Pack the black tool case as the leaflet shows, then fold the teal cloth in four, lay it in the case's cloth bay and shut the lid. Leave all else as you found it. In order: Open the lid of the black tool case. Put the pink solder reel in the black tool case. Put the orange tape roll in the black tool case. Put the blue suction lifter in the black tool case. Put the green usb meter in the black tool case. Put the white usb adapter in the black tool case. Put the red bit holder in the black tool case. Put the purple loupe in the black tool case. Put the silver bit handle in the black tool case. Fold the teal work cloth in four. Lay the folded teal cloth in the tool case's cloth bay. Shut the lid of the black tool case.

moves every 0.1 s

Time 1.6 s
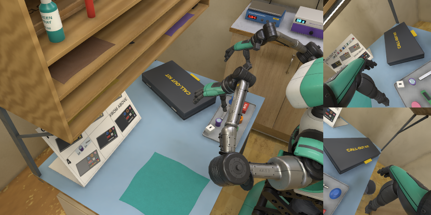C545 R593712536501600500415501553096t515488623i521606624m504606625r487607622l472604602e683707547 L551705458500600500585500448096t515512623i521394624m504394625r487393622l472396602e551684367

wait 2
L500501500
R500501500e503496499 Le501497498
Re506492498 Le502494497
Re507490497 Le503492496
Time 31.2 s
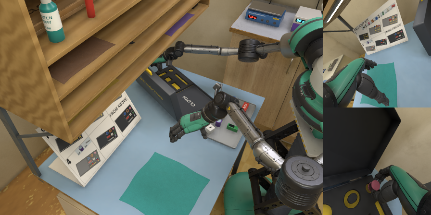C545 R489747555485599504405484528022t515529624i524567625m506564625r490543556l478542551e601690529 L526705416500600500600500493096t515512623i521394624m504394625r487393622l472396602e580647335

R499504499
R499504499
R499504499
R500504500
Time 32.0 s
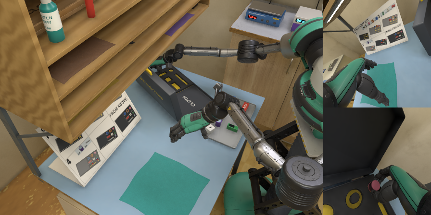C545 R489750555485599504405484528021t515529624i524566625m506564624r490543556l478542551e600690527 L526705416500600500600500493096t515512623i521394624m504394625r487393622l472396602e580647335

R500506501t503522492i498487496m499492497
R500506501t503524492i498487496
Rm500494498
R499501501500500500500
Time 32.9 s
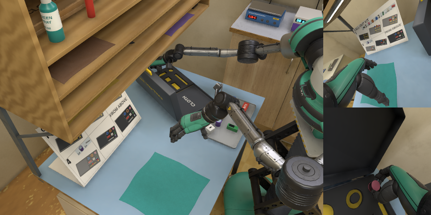C545 R489750555484599505405484528021t515528624i524566625m505563624r490543556l478542551e600690527 L526705416500600500600500493096t515512623i521394624m504394625r487393622l472396602e580647335

R500497500500500499500
R500492500
R500489500500501499500
R500489500
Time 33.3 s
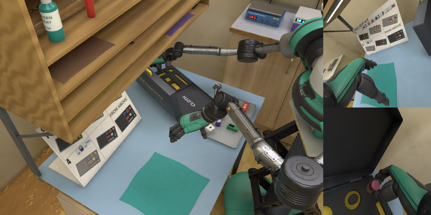C545 R489747555486599505405485529021t515529624i524566625m505563624r490543556l478542551e600690528 L526705416500600500600500493096t515512623i521394624m504394625r487393622l472396602e580647335

R500493500500500499500
R500496500
hold
hold
hold
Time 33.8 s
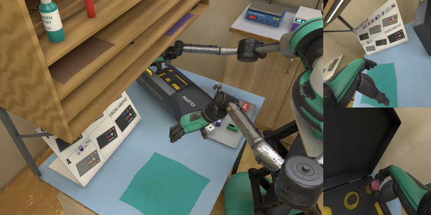C545 R489746555486599505405486528021t515529624i524566625m505563624r490543556l478542551e600689528 L526705416500600500600500493096t515512623i521394624m504394625r487393622l472396602e580647335

R500501500499500499500
R500502500
R500503500499500498500
R500504500499500498500
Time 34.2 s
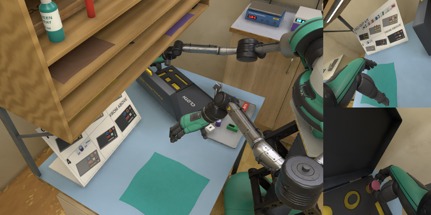C545 R489747555488599503405488528021t515529624i524566625m505563624r490543556l478542551e599688528 L526705416500600500600500493096t515512623i521394624m504394625r487393622l472396602e580647335

R500504500499500498500
R500503500499500498500
R500503500
R500503500
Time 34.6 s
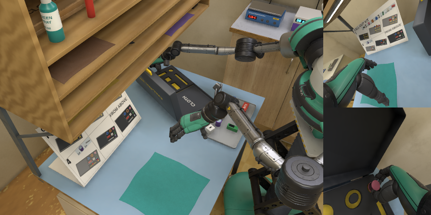C545 R489749555491600502405491529021t515529624i524566625m505563624r490543556l478542551e596687526 L526705416500600500600500493096t515512623i521394624m504394625r487393622l472396602e580647335

R500503500
R500504501
R500504501
R500504501
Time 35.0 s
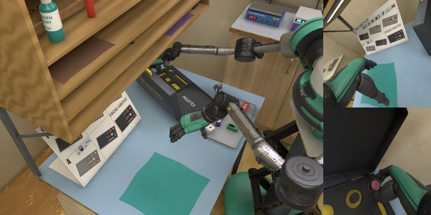C545 R489750554491600502405491528021t516529624i524566625m505563624r490543556l478542551e596687525 L526705416500600500600500493096t515512623i521394624m504394625r487393622l472396602e580647335

R500506501
R500505500
hold
hold
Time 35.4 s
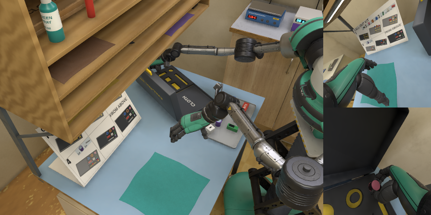C545 R489751555491600502405491528021t515529624i524566625m505563624r490543556l478542551e595687525 L526705416500600500600500493096t515512623i521394624m504394625r487393622l472396602e580647335

hold
Rt501512497i499493498m500497499
R500504501t501500500i500500501m500499500
R500503501t500499500i500501500m500501500
Rt500498500i500501500m500501500
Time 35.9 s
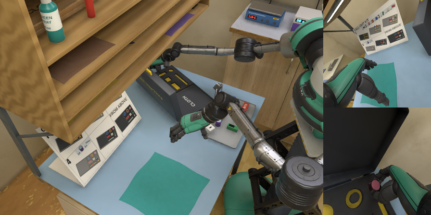C545 R489751555491600502405491528024t516528624i524568626m505565625r490543556l478542551e595686525 L526705416500600500600500493096t515512623i521394624m504394625r487393622l472396602e580647335

R501502500t500498500i500502499m500502499
R501501500t500497500i500502499m500503499
R501499500t500489500i499509499m500510500r500498504l501498502
R501496500t499482500i499513500m500514501r500499503l500499503
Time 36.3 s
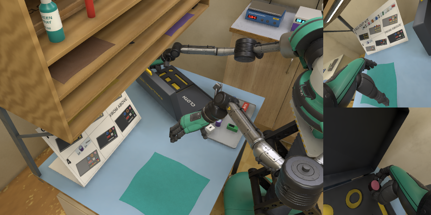C545 R489751555491600502405491528032t516524624i524572625m505570624r490543557l478541552e596687525 L526705416500600500600500493096t515512623i521394624m504394625r487393622l472396602e580647335

R500492500t499481500m501512501r500498506l500498505
R501487499t500492500r500500504l500499504
R510485494500496500500t500500501i500501500r500500504l500500503
R520486487499492501500m500501500r500500502l501500502
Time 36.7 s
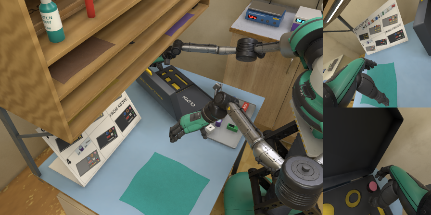C545 R490746554491600502404491526058t515509624i523583625m506581625r490541563l478540557e600689529 L526705416500600500600500493096t515512623i521394624m504394625r487393622l472396602e580647335

R531493479499487501500t500502500r500500502
R540500472498483500500l501500501
R543503468498481499500r500500501l500500501
R543501468497479499500r500499501l500500501
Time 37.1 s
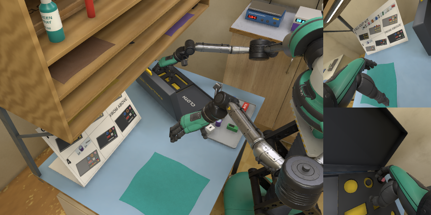C545 R506744543490599498401490505056t515511624i523583625m506582625r490541565l479540559e619695539 L526705416500600500600500493096t515512623i521394624m504394625r487393622l472396602e580647335

R542498468497478498500
R541497468497478497500r500499501
R541497468497479497500e528489516
R542499468497479497500
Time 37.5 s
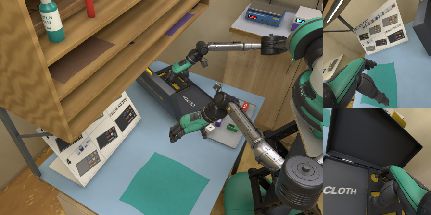C545 R524743529494600493404492474056t515511624i523583625m506582625r490540566l478539559e633693546 L526705416500600500600500493096t515512623i521394624m504394625r487393622l472396602e580647335

R542499468497479497500
R542499468497479497500
R542499468497479496500
R541498468498478496500
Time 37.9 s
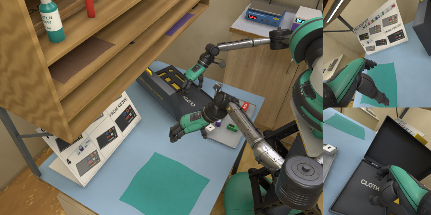C545 R542743515500599488416494446056t515511624i523583625m506582625r490540566l478539559e643688551 L526705416500600500600500493096t515512623i521394624m504394625r487393622l472396602e580647335

R541498468498478496500
R542497468498479496500
R542498468499479496500
R542499468499479497500
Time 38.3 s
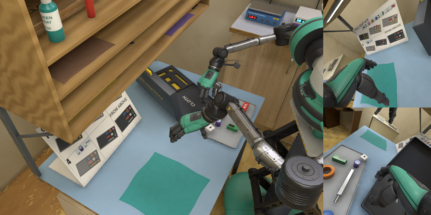C545 R561741502509599489437497422056t515511624i523583625m506582625r490540566l478539559e648683554 L526705416500600500600500493096t515512623i521394624m504394625r487393622l472396602e580647335

R541499468499479497500
R541499468500479496500
R541498468500480496500
R540496469500481497500
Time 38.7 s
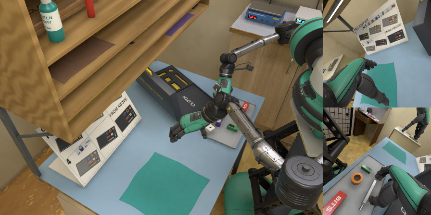C545 R579741488516598493464499407056t515511624i523583625m506582625r490540566l478539559e649681555 L526705416500600500600500493096t515512623i521394624m504394625r487393622l472396602e580647335

R533498474500484498500
R524501482500488498500
R513501490500493499500
hold
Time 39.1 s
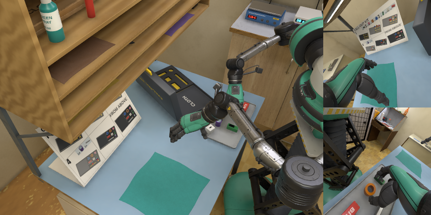C545 R590740480519598496481500402056t515511624i523583625m506582625r490540566l478539559e649683554 L526705416500600500600500493096t515512623i521394624m504394625r487393622l472396602e580647335

R501500500
hold
hold
hold
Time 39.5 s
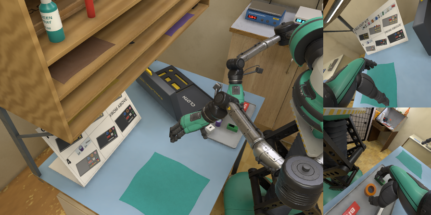C545 R590740480519598496482500402056t515511624i523583625m506582625r490540566l478539559e649683554 L526705416500600500600500493096t515512623i521394624m504394625r487393622l472396602e580647335

R501510500
R501520501
R501521501
R500518500
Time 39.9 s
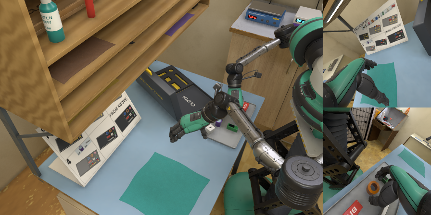C545 R591748480520598496482500402056t515511624i523583625m506582625r490540566l478539559e650685553 L526705416500600500600500493096t515512623i521394624m504394625r487393622l472396602e580647335

R500511500
R500503500
hold
hold
Rt500503500i500497500m500497500
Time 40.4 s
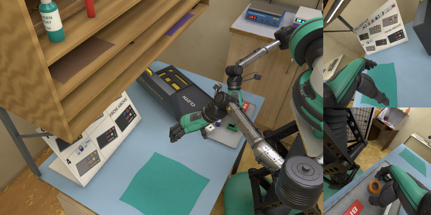C545 R591750480520598496482500402056t515511624i523582625m506582625r490540566l478539559e650687552 L526705416500600500600500493096t515512623i521394624m504394625r487393622l472396602e580647335

Rt500509500i500491500m500492500
Rt500512500i500488500m500488500
Rt500507500i500493500m500493500
Rt500506499i500498500m500498499r500500499
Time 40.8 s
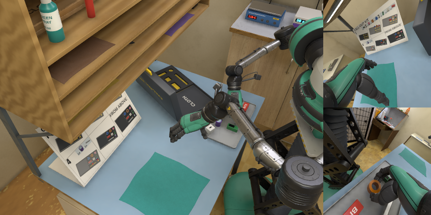C545 R591750480520598496482500402038t515520624i524573625m506572625r490540566l478539559e650687552 L526705416500600500600500493096t515512623i521394624m504394625r487393622l472396602e580647335

Rt501514497i499495499m500495498r500500497l501500498
Rt502523494i499490498m500490497
Rt502522494i499488497r500500497l501500497
R500497500t502523494i499486497m500487496r500500497
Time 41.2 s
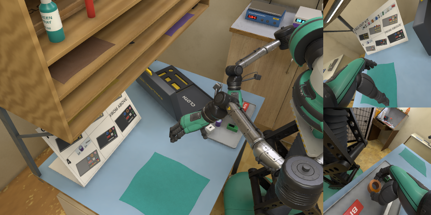C545 R591750480520598496482500402034t515523624i524573625m506572625r490540562l479539556e650687552 L526705416500600500600500493096t515512623i521394624m504394625r487393622l472396602e580647335

R497486502500502500500l500500498
R491476506500505500500r500500497l500500498
R478481516500511500500t503524493l500501498
R464491525500518500500r500501497l500501498
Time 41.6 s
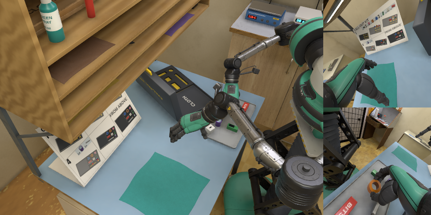C545 R584742485519598494470500405034t515522624i524572625m507571625r490540559l479540554e650683554 L526705416500600500600500493096t515512623i521394624m504394625r487393622l472396602e580647335

R456496530500522500500
R455496530500524500500r500501498l500501498
R455496531500524500500
R455495531500523500500
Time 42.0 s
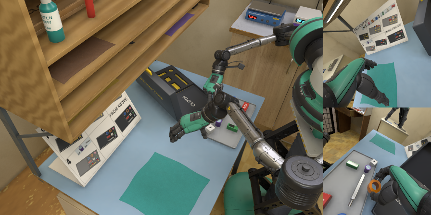C545 R564741498517598487438500421034t515523624i524572625m507571625r490541557l478541552e647684553 L526705416500600500600500493096t515512623i521394624m504394625r487393622l472396602e580647335

R455497531501523500500r500501499
R455499531501524501500
R455499531501524501500
R455498531501524501500r499502499
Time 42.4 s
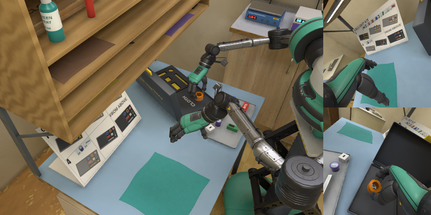C545 R544740511512598483415501448034t515523624i524572625m507571625r490542556l478541551e641688551 L526705416500600500600500493096t515512623i521394624m504394625r487393622l472396602e580647335

R456498531501524501500
R456498531501523501500
R455499531501523501500
R455500530501524501500
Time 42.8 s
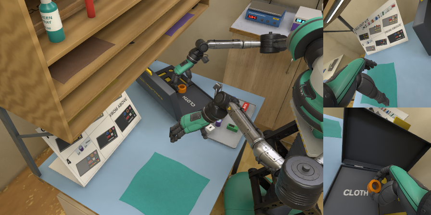C545 R524740524505598481402501480034t515523624i524572625m507571625r489543556l478541551e630692546 L526705416500600500600500493096t515512623i521394624m504394625r487393622l472396602e580647335

R455501531501524501500
R455501531501524501500
R455499530501524501500
R458498528501523500500
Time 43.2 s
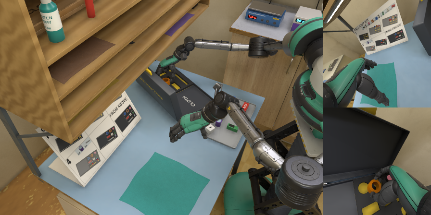C545 R505740537499598480401502516034t515523624i524572625m507571625r489543556l478541551e616693539 L526705416500600500600500493096t515512623i521394624m504394625r487393622l472396602e580647335

R469505521501517500500
R482512512502510501500
R492510505
R498504502
